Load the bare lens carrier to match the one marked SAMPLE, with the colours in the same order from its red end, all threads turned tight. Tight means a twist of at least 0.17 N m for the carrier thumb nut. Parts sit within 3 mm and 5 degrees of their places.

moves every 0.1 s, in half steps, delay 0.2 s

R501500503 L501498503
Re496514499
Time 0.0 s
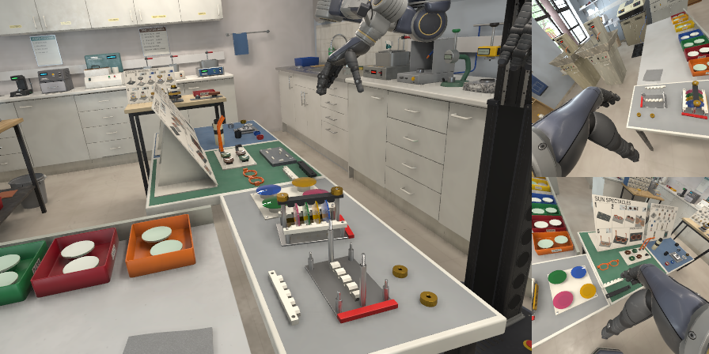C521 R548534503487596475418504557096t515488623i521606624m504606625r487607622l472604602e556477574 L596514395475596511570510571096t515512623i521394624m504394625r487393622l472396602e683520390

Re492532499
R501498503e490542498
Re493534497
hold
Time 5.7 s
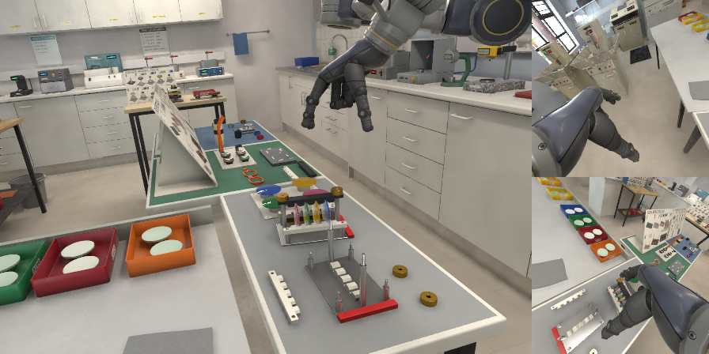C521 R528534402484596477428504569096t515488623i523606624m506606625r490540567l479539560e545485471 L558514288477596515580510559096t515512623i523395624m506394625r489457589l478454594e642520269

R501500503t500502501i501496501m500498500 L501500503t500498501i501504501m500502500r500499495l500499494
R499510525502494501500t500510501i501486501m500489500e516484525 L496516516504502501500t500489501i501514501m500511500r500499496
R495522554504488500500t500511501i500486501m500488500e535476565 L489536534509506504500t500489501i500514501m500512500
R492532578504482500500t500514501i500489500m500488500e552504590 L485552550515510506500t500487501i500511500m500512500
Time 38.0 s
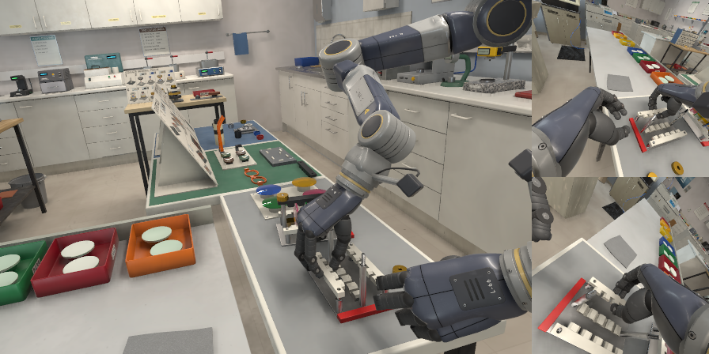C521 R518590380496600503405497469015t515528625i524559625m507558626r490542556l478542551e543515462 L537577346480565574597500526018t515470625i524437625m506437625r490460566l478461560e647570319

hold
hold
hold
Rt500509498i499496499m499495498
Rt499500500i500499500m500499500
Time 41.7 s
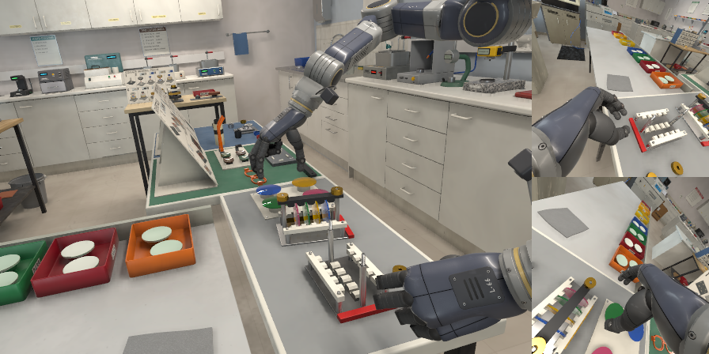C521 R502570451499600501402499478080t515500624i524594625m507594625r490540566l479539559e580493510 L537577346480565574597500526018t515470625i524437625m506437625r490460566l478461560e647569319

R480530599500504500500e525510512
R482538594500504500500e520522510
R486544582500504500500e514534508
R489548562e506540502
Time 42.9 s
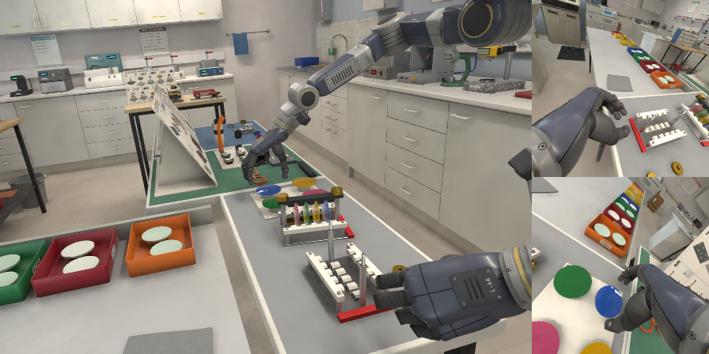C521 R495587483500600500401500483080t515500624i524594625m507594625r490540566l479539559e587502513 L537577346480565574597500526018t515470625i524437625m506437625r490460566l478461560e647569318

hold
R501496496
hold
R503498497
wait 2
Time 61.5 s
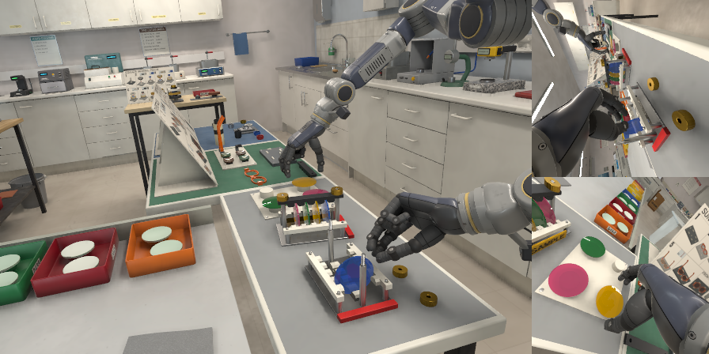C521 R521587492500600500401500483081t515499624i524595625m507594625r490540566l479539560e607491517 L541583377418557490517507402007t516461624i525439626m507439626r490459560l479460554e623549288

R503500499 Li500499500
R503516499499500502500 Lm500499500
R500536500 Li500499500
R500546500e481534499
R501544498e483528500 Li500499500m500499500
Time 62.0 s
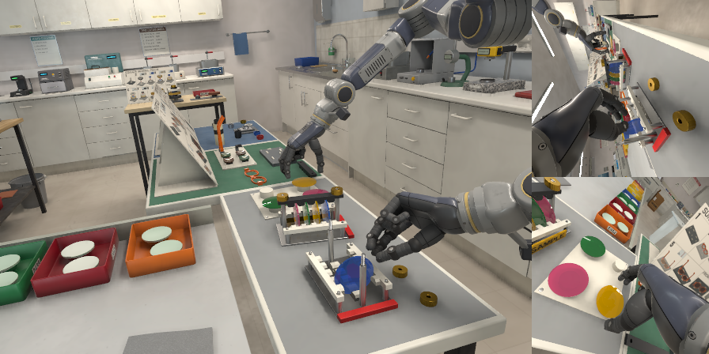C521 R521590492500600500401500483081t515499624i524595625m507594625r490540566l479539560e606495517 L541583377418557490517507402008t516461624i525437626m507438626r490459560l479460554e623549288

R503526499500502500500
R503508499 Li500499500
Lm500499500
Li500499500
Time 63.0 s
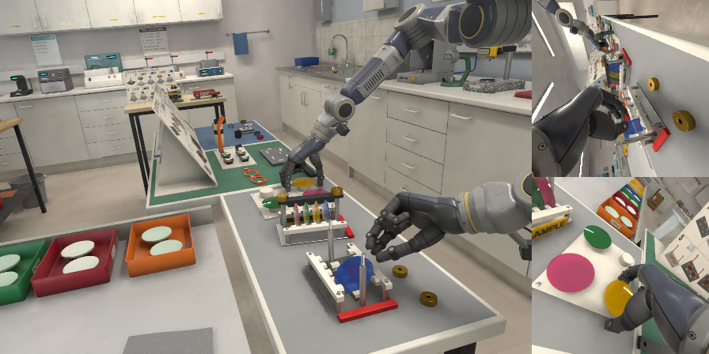C521 R520598492500600500401500484081t515499624i524595625m507594625r490540566l479539560e604499517 L541583377418557490517507402010t516461624i525435626m507435626r490459560l479460554e623549288

hold
Lm500499500
Rt500505500i500493500m500495500 Li499500500
hold
Rt500505500i500494500m500495500
Rt500505500i500494500m501495500
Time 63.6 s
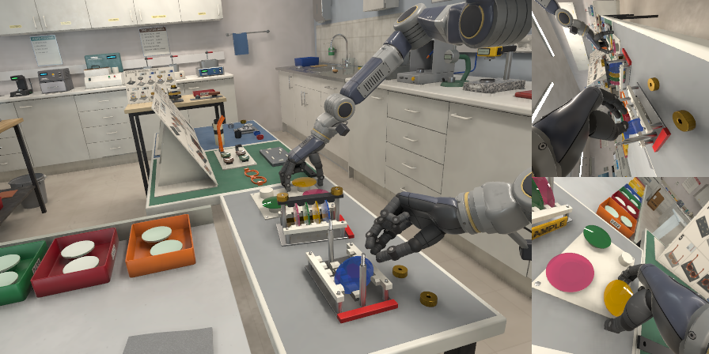C521 R520598492500600500401500484078t515500624i524593625m506594625r490540566l479539560e604499517 L541583377418557490517507402012t516461624i525434626m507434626r490459560l479460554e623549288

Rt500505500i500494500m501495500
Rt500505500i500494500m500495500
Rt500504500i500494500m500495500
Rt500499500i500499500m500495500
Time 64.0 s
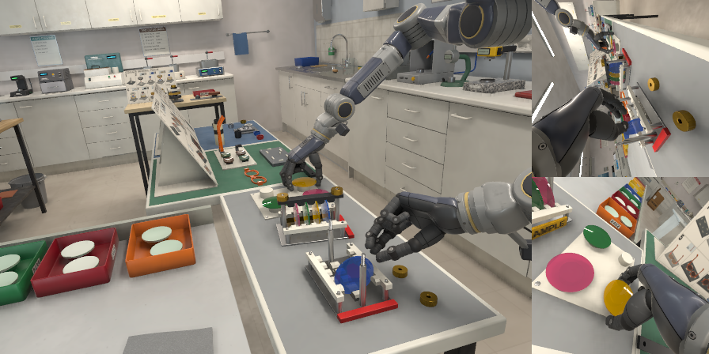C521 R520598492500600500401500484064t515507624i524584625m507587625r490540566l479539560e604499517 L541583377418557490517507402012t516461624i524434626m507434626r490459560l479460554e623549288

Rt500499500m500495500
Rm500495500
Rm500495500
Rm500495500
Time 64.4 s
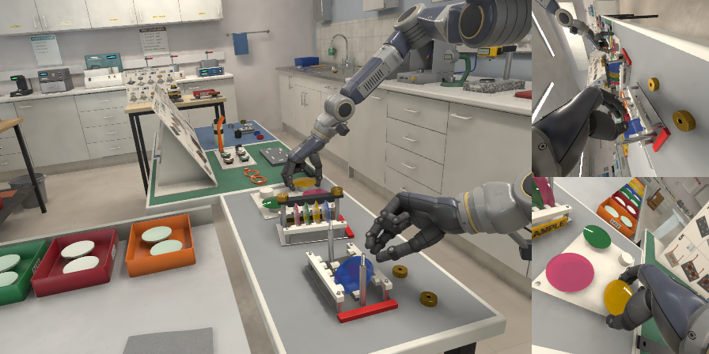C521 R520598492500600500401500484060t515507624i524582625m506581625r490540566l479539560e604499517 L541583377418557490517507402012t516461624i524434626m507434626r490459560l479460554e623549288

Rm500495500
Rm500495500
Rm500495500
Rm500495500
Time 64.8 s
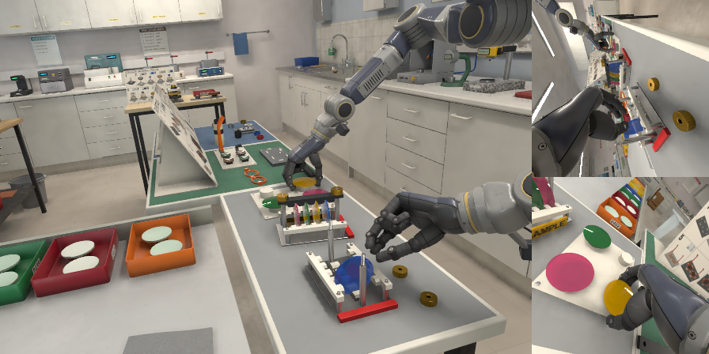C521 R520598492500600500401500484057t515507624i524582625m506574625r490540566l479539560e604499517 L541583377418557490517507402012t516461624i524434626m507434626r490459560l479460554e623549288

Rt500504500i499498500m500499500
Rt501509500i499496500m500499499r500500499l500501498
Rt501514500i499494500m500497499r500500497l501500497
Rm500495499l501501497
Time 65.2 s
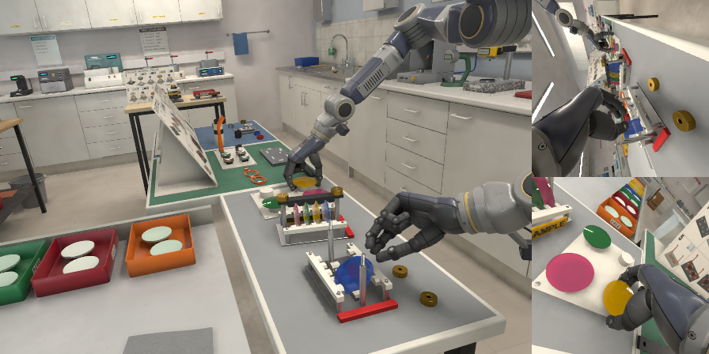C521 R520598492500600500401500484054t515507624i524581625m506571625r490540566l479539560e604499517 L541583377418557490517507402012t516461624i524434626m507434626r490459560l479460554e623549288

Rt500512499i500493499m500493498r500500497l501501497
Rr500500497
Ri500493500l500500498
Ri499495500r500500497l500500498
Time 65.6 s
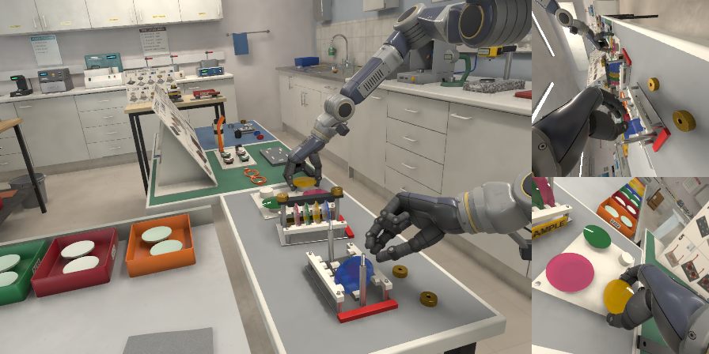C521 R520598492500600500401500484050t515510624i524579625m507571625r490540562l479540556e604499517 L541583377419557490517507402012t516461624i524434626m507434626r490459560l479460554e623549288

hold
Rr500501497l500501498
hold
hold
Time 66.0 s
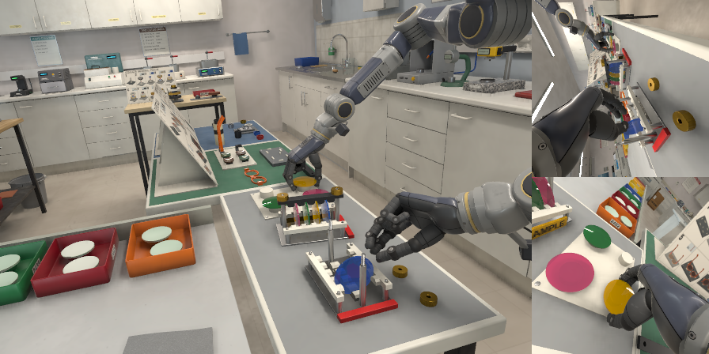C521 R520598492500600500401500484050t515510624i523579625m507571625r490540558l479541553e604499517 L541583377418557490517507402012t516461624i524434626m507434626r490459560l479460554e623549288

Rr499501499l500501498
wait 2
R503478497r500501499 Lt499509500i500503499m499503499r500500503l501502503
R504456495497498501500
R508444486490492503500e532490501 Li500502500
R509440471483486504500 Lm500501500r500500502l500500502
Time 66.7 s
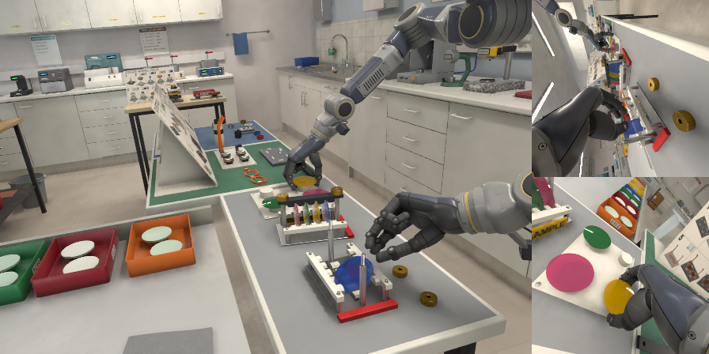C521 R520595492500600499401500484050t515510624i523579625m507571625r490542556l478542551e605496517 L540583377419557490517507402014t515465624i524436625m506435625r490459561l479461556e623549288

R510444450476480506500 Lr500500502
R513450437474476507500
R512456428474474507500 Lr500500502l500500501
R513462426474476507500e518550492
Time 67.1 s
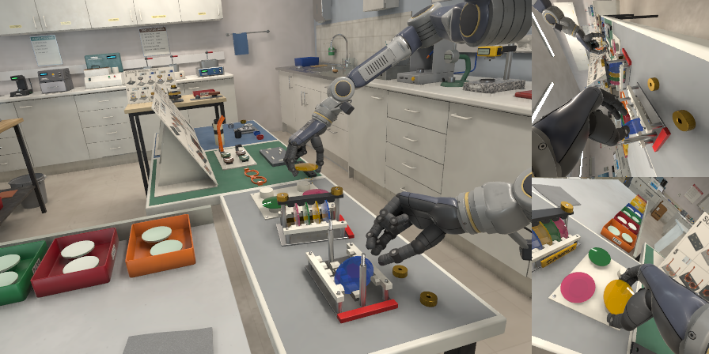C521 R522583483497599485404493472050t515510624i523579625m507571624r490542556l478542551e618504518 L541583377418557490517507402018t515470624i524437626m506437625r490459564l479462558e623549288

R514464424472476506500e512546492 Ll500499501
R514466424472476506500e504552489
R514470424474476507500e499554487
R514472424474476507500e492550486
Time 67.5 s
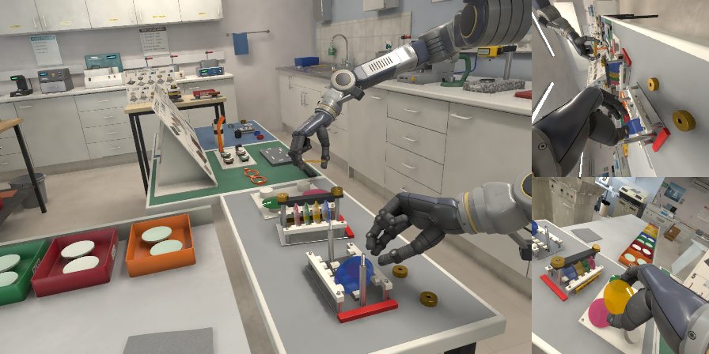C521 R524574466497593464412481457050t515510624i523579625m507571624r490542556l478542551e621515516 L541583377419557490517507402018t515470624i524437626m506437625r490459566l479461559e623549288

R513472421472476506500e486548486
R513474421472476506500e480548484 L503498499502500501500
R513476421472478506500e477548481 L517482506508498501500
R513478420474478505500 L535464515514498503500
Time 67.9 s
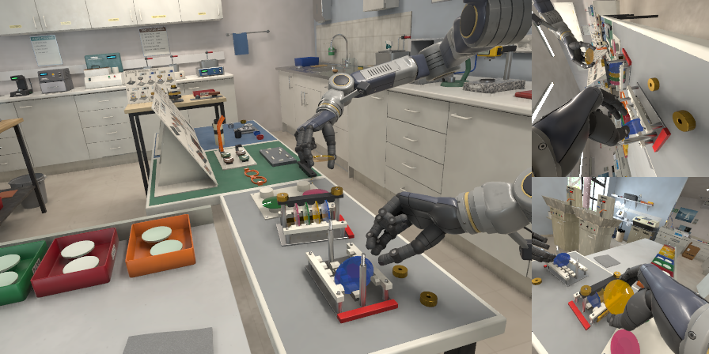C521 R527567448500584446422466447050t515510624i523579625m507571624r490542556l478542551e618526512 L541583377418557490517507402018t515470624i524437626m506437625r490459566l479461559e623549288

R515480420474476507500 L541444526519498505500
R513480420472476506500 L540432536527498508500
R511482419472476506500m499495500r500501500 L535426543531498508500
R511484419474476507500 L529424547531498508500
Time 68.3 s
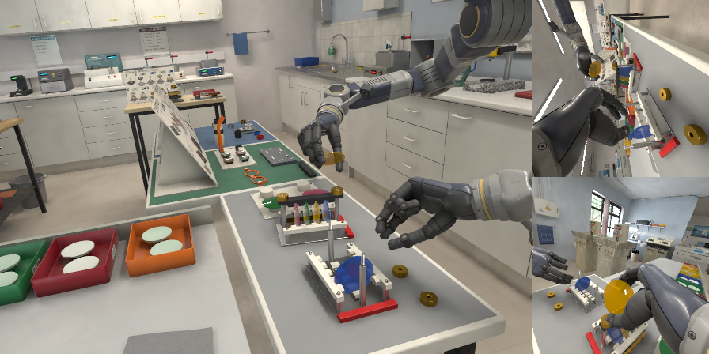C521 R530562430508571430434451443050t515510624i523579625m507571624r490542556l478542551e612538506 L547574382417556496518520404018t515470624i524437626m506437625r490459566l479461559e633554291

R511488419474478507500 L524424550531498508500
R513492421474478505500e460542459 L520426550531498508500e526542561
R512500434479482505500e463532462 L505440549529500509500
R509508448483486504500e470528465 L486458544525500507500
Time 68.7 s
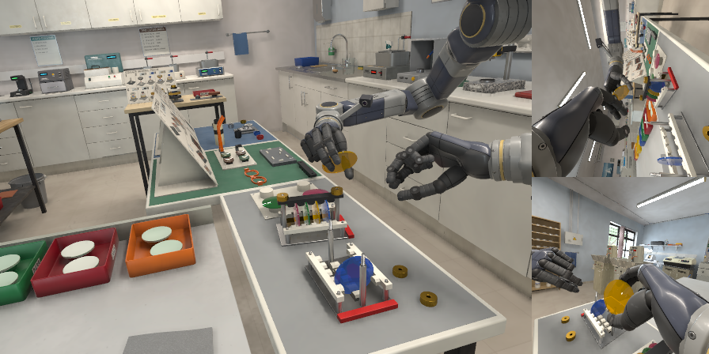C521 R533559411519556419448436444050t515510624i523579625m506571626r490543556l478542551e603549497 L553557393414550508518544412018t515470624i524437626m506437625r490459566l479461559e639562303

R505508470489492502500 L472488530516500504500
R504502491 L467510513
R503498499 L479510505
L496504500
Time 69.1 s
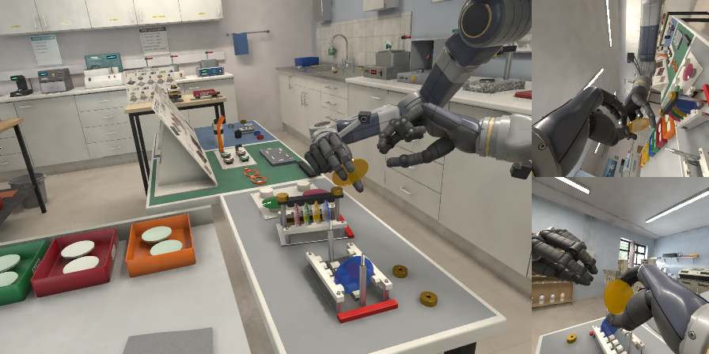C521 R534559402525547416454429446050t515510624i523579625m506571626r490543556l478542551e599553492 L550550401412545514516557419018t515470624i524437626m506437625r490459566l479461559e639567312

hold
L503500497
L501500498
L493502502498498499500
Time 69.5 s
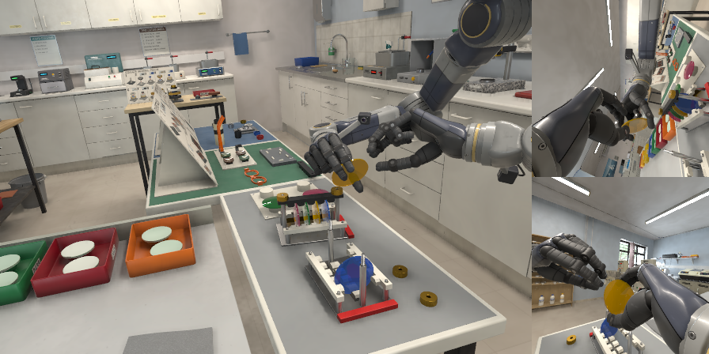C521 R534559402525547416454429447050t515510624i523579625m506571626r490543556l478542551e600553492 L547551402412545515516557420018t515470624i524437626m506437625r490459566l479461559e639568314

L485508505
L481510506496498499500
L481508504
L491506501
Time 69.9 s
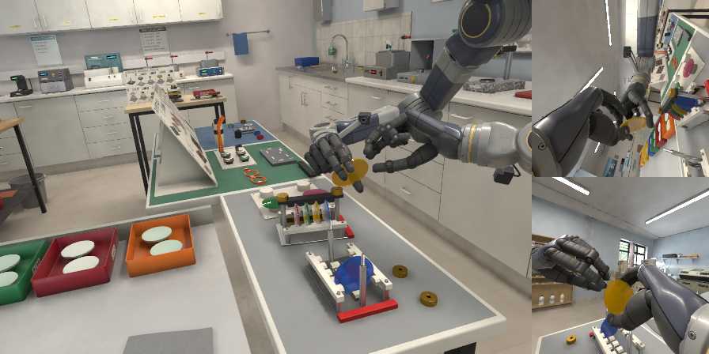C521 R534559402525547416454429447050t515510624i523579625m506571626r490543556l478542551e600553492 L544553403412546513517556419018t515470624i524437626m506437625r490459566l479461559e637569317

L500502500500500500500
hold
Rt499512499i500495500m500494498
hold
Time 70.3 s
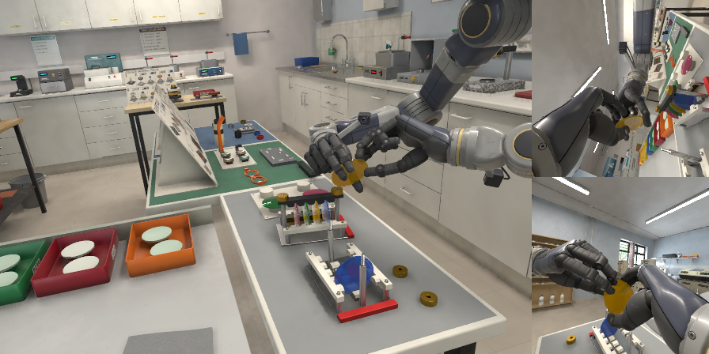C521 R534559402525547416454429447050t515510624i523579625m506571626r490543556l478542551e600553492 L542554403412547512518555418018t515470624i524437626m506437625r490459566l479461559e636569318

hold
hold
hold
hold
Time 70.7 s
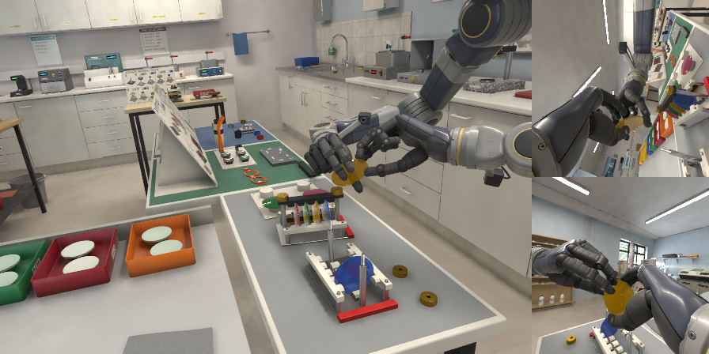C521 R534559402525547416454429447050t513510624i524579625m506570625r490543556l478542551e600553492 L542554403412546512518555418018t515470624i524437626m506437625r490459566l479461559e636569318

Lt500496500i500506500m500505500
hold
Rt502512500i500494500m500495499 Lt500496500i500506500m500505500
Lt500496500i500506499m500505500
Lt500496500i500506500m500505500
Lt500496500i500506500m500505500
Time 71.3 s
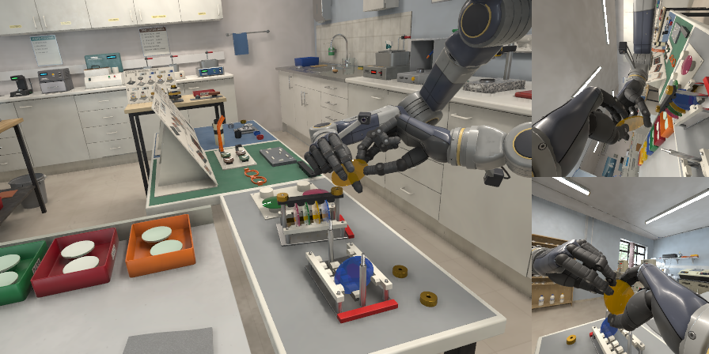C521 R534559402525547416454429447050t513510624i524579625m506570625r490543556l478542551e600553492 L542554403412546512518555418009t515466624i524442626m506442625r490459566l479461559e636569318

Lt500496500m500505500
L503498499t500499499i499502499m500501499
Lt501493497i498504498m500502498r500500499l500500499
Lt502487495i498506497m500504497r500500497l500500497
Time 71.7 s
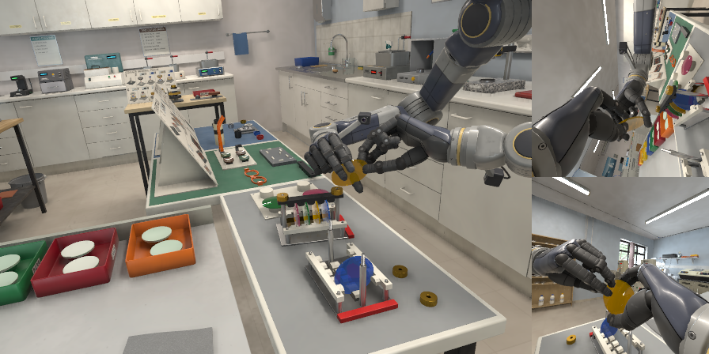C521 R534559402525547416454429447050t514510624i524579625m506570625r490543556l478542551e600553492 L542554403412546512518555418001t515463625i525448626m506447626r490459566l479461559e636569318

Lt502486495i498507497m500506497
Lr500500497l501500497
Lr500500497l501499498
Lt501488496l501499498
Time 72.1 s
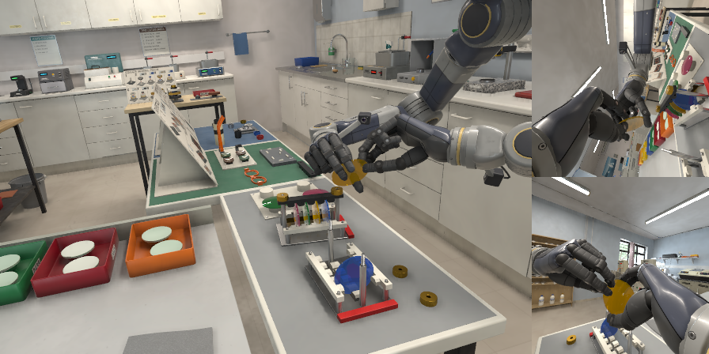C521 R534559402525547416454429447050t515510624i524579625m506570625r490543556l478542551e600553492 L542554403412546512518555418000t515462624i524448625m507447625r490459562l479461556e636569318

Lr500500497l500500498
Rt500507500i499497500m500497500
Rt500501500i500499500m500499500 Lr499500497l500500498
Rt500499500i500501500m500501500
Rt500498500i500503500m500502500
Rt500497500i500504500m500504500 Lr500499498l500499499
Rt500494500i500507500m500511500r500499502l500499501
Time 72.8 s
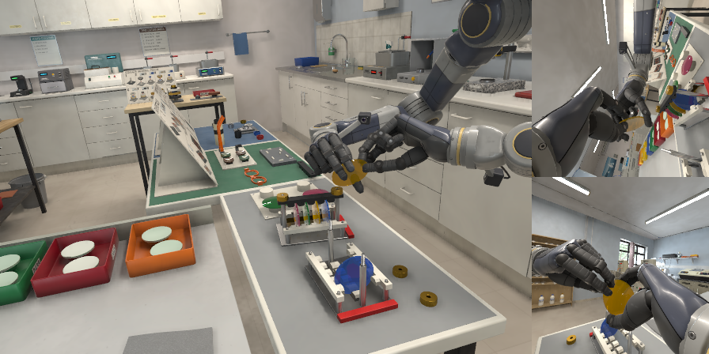C521 R534559402525547416454429447054t515508624i524581626m506572625r490543556l478542551e600553492 L542554403412546512518555418000t515462624i524448625m507447625r490459558l479460552e636569318

Rt500487500i500512500m500521500l500499504
Rt500492500r500498506l500499503
Rt500498500r500499504l501499505 Lr500498499l500499499
Ri500501500l500500503
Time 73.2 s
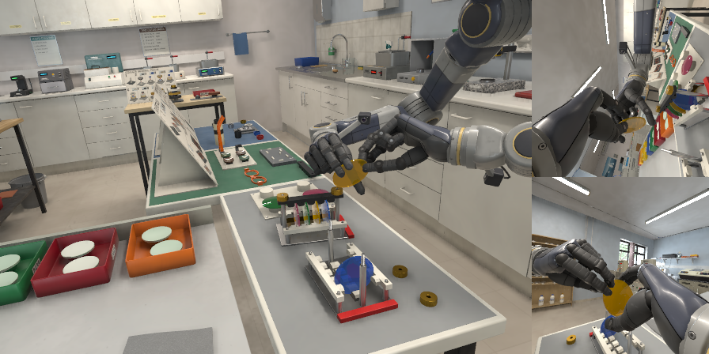C521 R534559402525547416454429447081t514497624i524593626m506591626r490541559l478541554e600553492 L542554403412546512518555418000t515461624i524448625m507447625r490459556l478459552e636569318

Rr500500502l500500503
Rr500500502
Rr500500502l500500502
Rr500500502
Rr500500502l501500501
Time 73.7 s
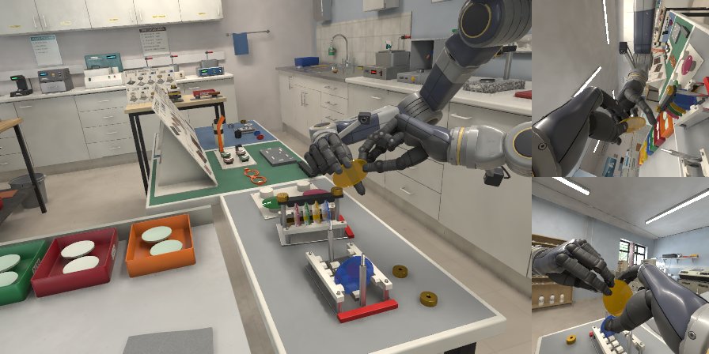C521 R534559402525547416454429447080t514499624i524594626m506594626r490541563l478540558e600553492 L542554403412546512518555418000t515461624i524448625m507447625r490457556l478458551e636569318

R498494510502500501500l501499501 L506504489498500499500
R492482531504502501500r500499501 L509516469494500498500
R486478548511506500500 L508524452486500497500
R480488554520514497500e509460540 L497526445476500495500
R475500555526520495500e510454542 L487526448469500492500
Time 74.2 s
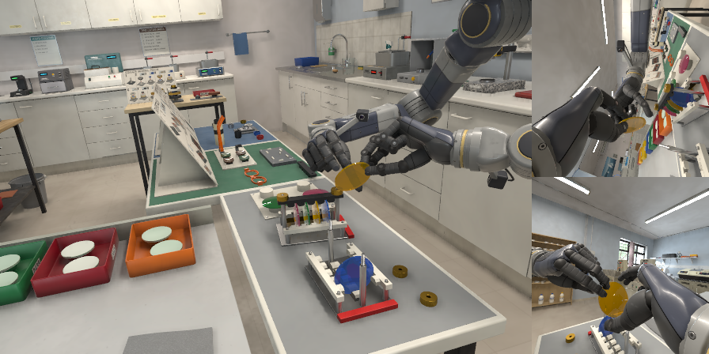C521 R533557407524549416453430446080t514499624i524594626m506594626r490540566l479539559e600550496 L543556399413548510518552417000t515461624i524448625m507447625r490457555l478458551e636566310

R473508554527520495500e509456538 L479526454467500492500
R471512553527520495500e507458533 L473528458467500492500
R471514553529520496500e503456531 L474534462467500492500
R472514551529520496500e502454529 L480544473472502494500
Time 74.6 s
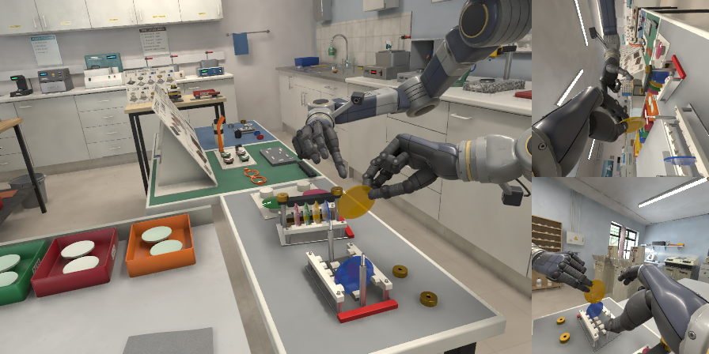C521 R527558418516563424445441441080t514499624i524594626m506594626r490540566l479539559e602542502 L540562388415553500520533408000t515461624i524448625m507447625r490457555l478458551e627559299

R471516549527522495500e498452527 L492558486482500496500
R471518549527522495500e495450524 L500562494490500498500
R473518548529520496500e492452521 L503556499
R472520547529520498500e487448518 L503540499
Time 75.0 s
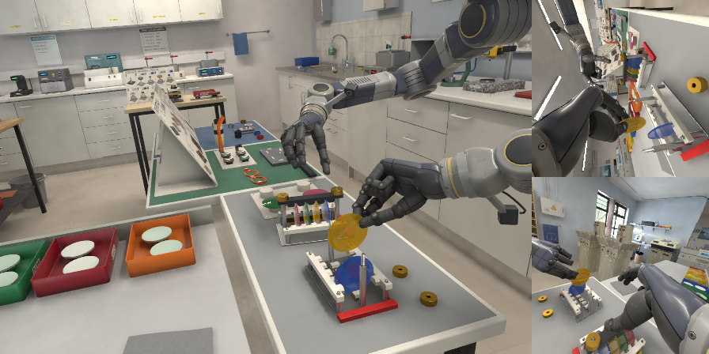C521 R519562430507577437433457440080t514499624i524594626m506594626r490540566l479539559e603532509 L535572382418556490521513403000t515461624i524448625m507447625r490457555l478458551e619553295

R470524544529520498500 L503518499t502488496i499506498m499506497
R470524544529520496500
R470526544529520496500
R473530543529522496500e466432506
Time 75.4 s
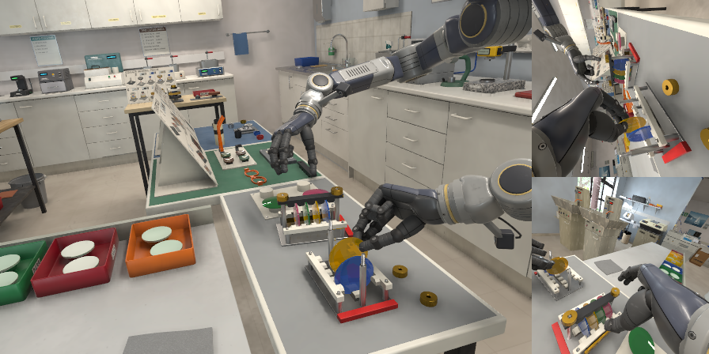C521 R512568442501589455423472443080t514499624i524594626m506594626r490540566l479539559e600521513 L535581382418556489521511403000t515461624i524448625m507447625r490457555l478458551e623556297

R474532541529522496500e457426501
R474534540529520496500e449424494
R475538538527520495500e436424482 Le501502503
R478542530527520497500e433430473
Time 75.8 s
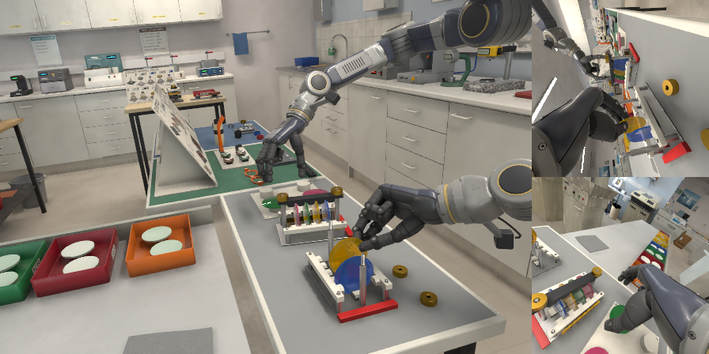C521 R505575453499597476413487452080t514499624i524594626m506594626r490540566l479539559e593506514 L535581382418556489521511403000t515461624i524448626m507447625r490457555l478458551e623556297

R486542520525518497500e440452471
R495534509518512498500e457486477
R497514503509506499500e479496488
R502502501e491500495
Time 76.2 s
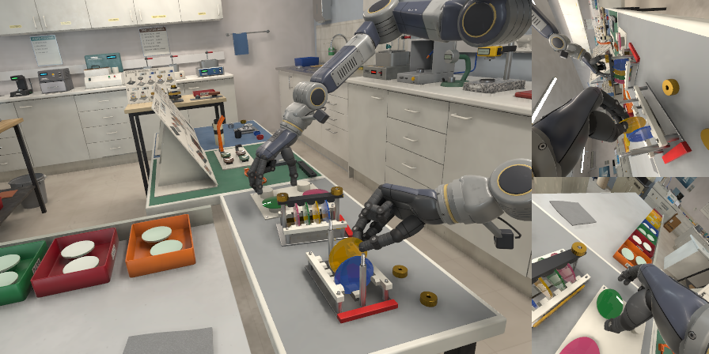C521 R500586461500600497406499465080t514499624i524594626m506594626r490540566l479539559e578492508 L535581382418556489521511403000t515461624i524448626m507447625r490457555l478458551e623556297

hold
hold
L503508497498502499500t501490497i498505498m499505498
L504514495t501493497i499504498m499504498
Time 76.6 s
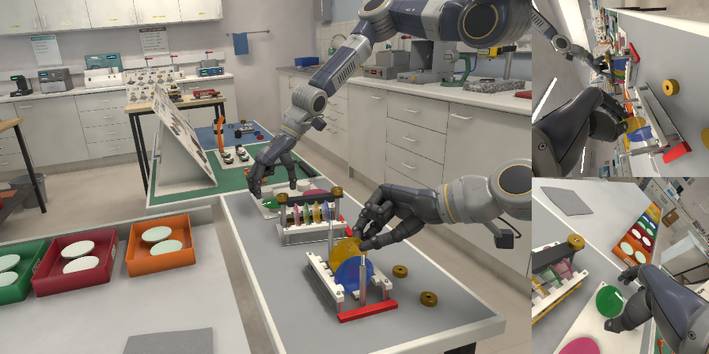C521 R500587461500600500406500466080t514499624i524594626m506594626r490540566l479539559e577492508 L535581382418556489521511403000t515461624i524448626m507447625r490457555l478458551e623557297

L504518495500502500500t501495499i499503499m499503499
L503518497t501496499m500502499r500500501l501500501
L503516499t501497499i499502499r500501502l501501502
L503510499m500501499
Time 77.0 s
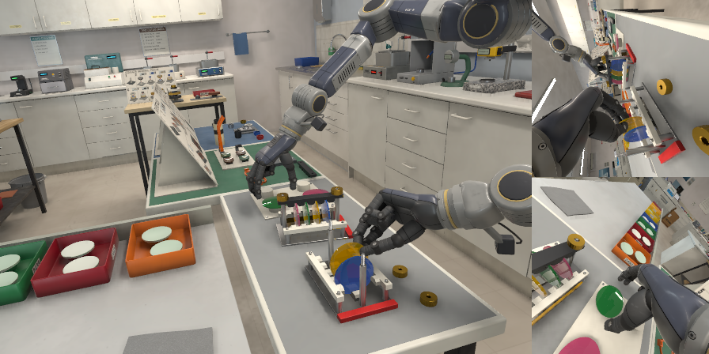C521 R500587461501600500406500466080t514499624i524594626m506594626r490540566l479539559e577492508 L535584382418556490519510402000t515462624i524448625m506447625r490457555l478458551e624557296

L503506499t500497499r500501502l500501502
Lt500498500r500501502l500501502
Lr500501503
Li500502500m500501500l501500502
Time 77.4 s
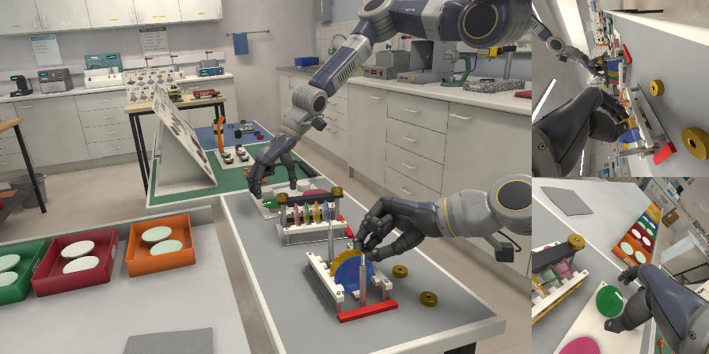C521 R500587461500600500406500466080t514499624i524594626m506594626r490540566l479539559e577492508 L535586382418556490519510402001t515462624i524448625m506446625r490458558l478459553e625558297

Lt500500499i500499500m500499500r500500499l501500500
Lr500500499
Li500499500
Lt500499500i500499500m500499500
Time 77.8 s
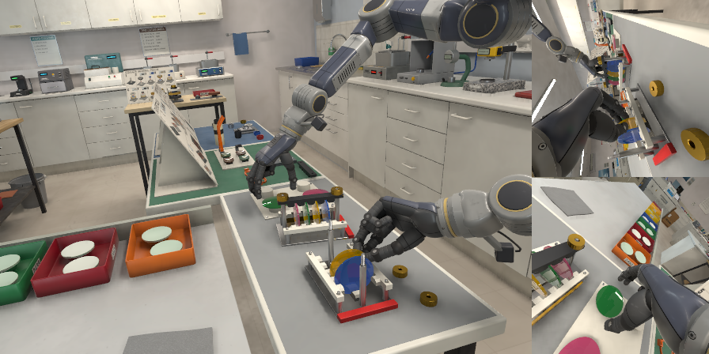C521 R500587461501600500406500466080t514499624i524594626m506594626r490540566l479539559e577492508 L535587382418556490519510402002t515463624i524447625m506445625r490459559l479460554e625558297

Li500499500
Li500499500
Lm500499500
Li500499500
